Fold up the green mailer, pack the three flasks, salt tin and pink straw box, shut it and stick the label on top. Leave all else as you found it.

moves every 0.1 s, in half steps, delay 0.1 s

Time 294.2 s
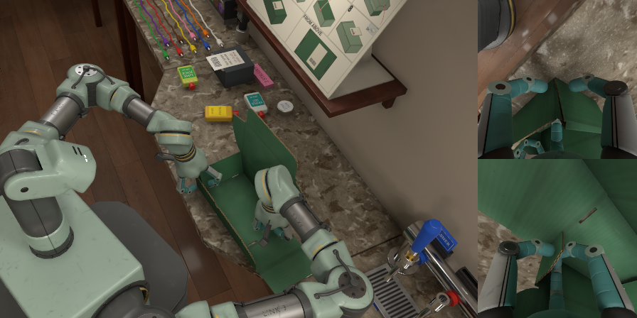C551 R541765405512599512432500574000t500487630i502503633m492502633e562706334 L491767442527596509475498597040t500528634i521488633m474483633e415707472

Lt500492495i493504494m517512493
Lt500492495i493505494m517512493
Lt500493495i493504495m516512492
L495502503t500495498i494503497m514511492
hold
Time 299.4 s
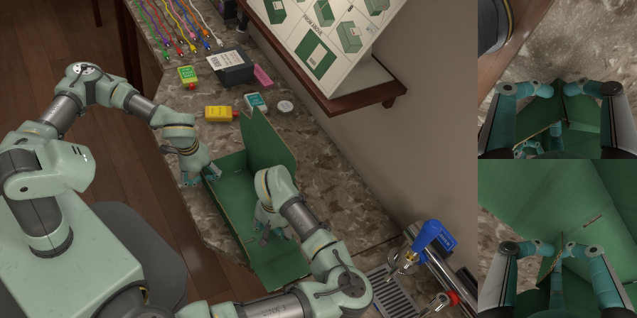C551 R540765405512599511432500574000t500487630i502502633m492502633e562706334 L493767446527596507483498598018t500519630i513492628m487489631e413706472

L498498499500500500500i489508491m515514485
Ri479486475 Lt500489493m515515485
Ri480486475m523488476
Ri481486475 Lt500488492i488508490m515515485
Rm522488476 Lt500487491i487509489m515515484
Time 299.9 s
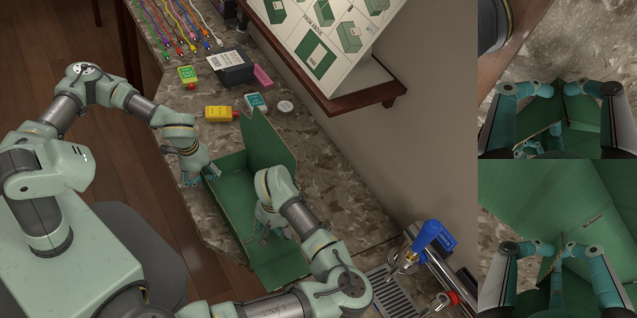C551 R540765405512599511432500574000t500487630i502502633m492502633e562706334 L493767446527596507483498598017t500519630i512493629m489489630e413706472

Rt500515490i482486475m521488476
Ri483486475
Rm520488477
Ri483486476m521487477 Lt500490494i490507492m512512488
Ri482486477 Lt500496498i496503498m504505497
Ri481486477m522487478 Lt500501500i501500500m499500500
Lt500502500i502499500m498499500
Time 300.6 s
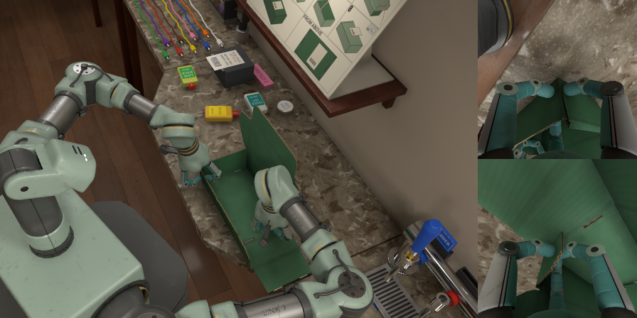C551 R540765405512599511432500574000t500488629i502503632m492503631e562706334 L493767446527596507483498598017t500519630i512493629m489489631e413706472

Ri480486477m523487478 Lt500503500
L500500500t500502500
Lt500500499i501499500m499501500
Rm524487478 Lt500499500
Lt500499500
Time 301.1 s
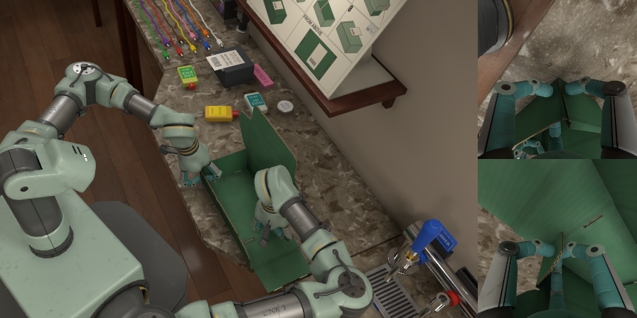C551 R540765405512599511432500574000t500488629i502503632m492503632e562706334 L493767446527596507483498598022t500522630i514492629m487487631e413706472

Ri479486477 Lm499502500
Ri479486476
hold
Rm525487477 Lm500503500
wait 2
L505498504
L509498508497498500500
L516496509
L519496508
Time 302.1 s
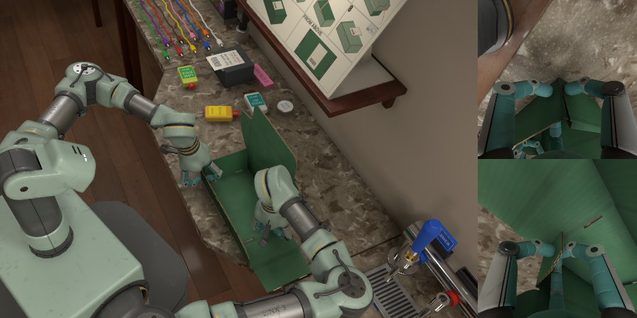C551 R540765405512599511432500574000t500488630i502503632m492503632e562706334 L493767447527596507483498598022t500521630i515492629m487488631e414706472

L516494503m500503499
hold
Lt500498499m500502499
hold
Lt500497498
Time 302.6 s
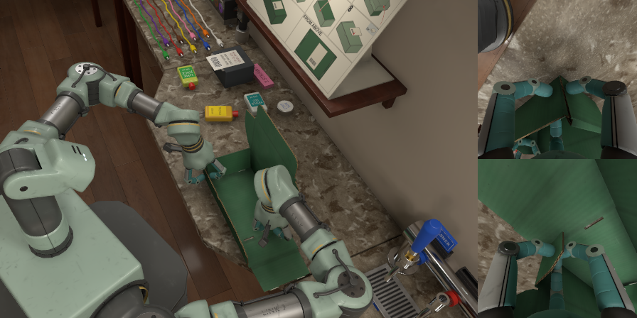C551 R540765405512599511433500574000t500488630i502503632m492503632e562706334 L495767448527596506481499598022t500523631i515492629m486489630e415706472

hold
L503498497t500499501i500500504m496502502
L501500498500502500500
L497500500i499501503m497501502
L493502502500504500500i497502501
L489504504502506501500i496502500
L487504502i495502500
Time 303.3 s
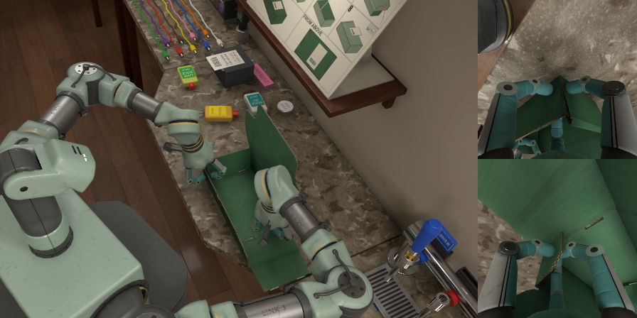C551 R540765405512599511433500574000t500488630i502503632m492503632e562706334 L495767448527596506482499598024t500523632i514492633m483489633e415706472

L487504502502504501500i495503500m500501500
L489502504i496503500
Li495503500
Li495503500m501502499
L496500502500500500500t500499500i499500499m502502498
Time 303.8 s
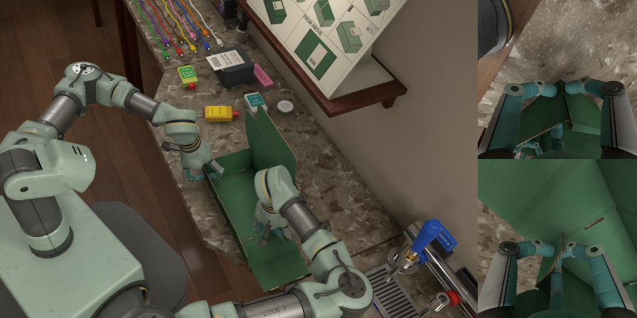C551 R540765405512599511433500574000t500488630i502503632m492503632e562706334 L493768449527596506485498599021t500522632i508495633m480488634e413706472

Lt500492497i491505492m511508493
Lt500486492i484509483m520513485
Lt500483489i480512478m525516479
Li482511481m520513483
Lt500487491i485508486m519510485
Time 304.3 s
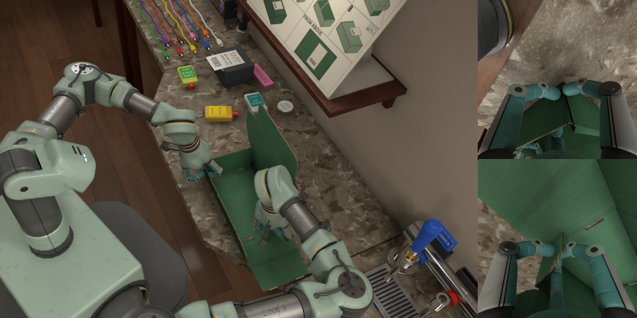C551 R540765405512599511433500574000t500488630i502503632m492503632e562706334 L493768449527596506485498599011t500518631i503499629m484491632e412706472

Lt500485490i485506487m522510483
R500498497500500500500 Lt500489493i485506486m522509482
hold
hold
hold
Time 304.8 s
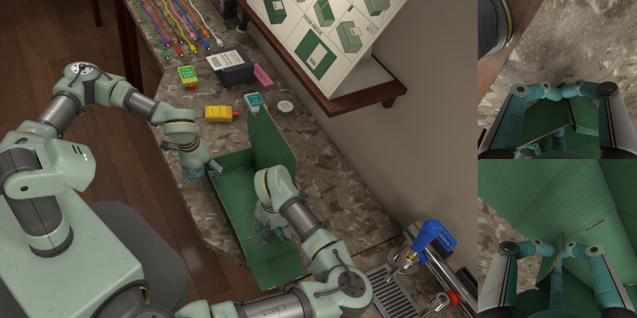C551 R540765405512599511433500574000t500488630i502503632m493503632e562706334 L493768449527596506485498599007t500514629i502501627m483493632e412706472

R500498497
hold
Rm524488476 Li485507485
Ri480486475m523488476
Rm522488476
Rt500509494i489492487m512492488
Rt500501499i502499499m499499499
Rt500499500i505501500m495500500
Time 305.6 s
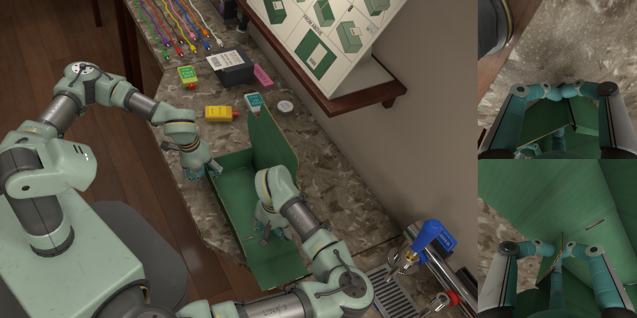C551 R540765405512599511433500574000t500487630i502502633m493502632e562706334 L493768449527596506485498599007t500514629i502501627m483493632e412706472

R498498499t500497500i506501500m494501500
Rt500496500i506501500m493502500
Rt500492501i510505500m491505500
Rt500484501i519511500m487510500
Rt500483507i523513504m482513504
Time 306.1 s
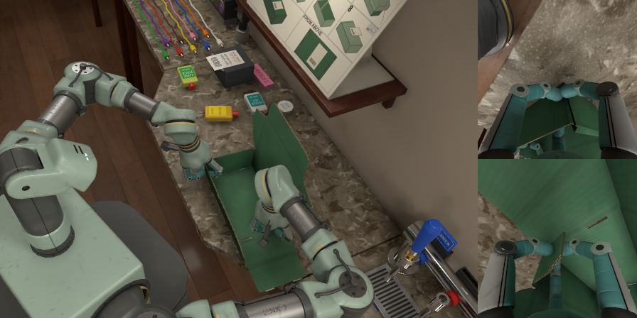C551 R540765405512599511433500574013t500483630i510505632m485504632e562706334 L493768449527596506485498599007t500514629i502501627m483493632e412706472

Rt500478514i525514513m478515514
Rt500480514i516509512m480514514
Rt500487509i511507509m483512511
Rt500496503m487509506 Lm522510482
hold
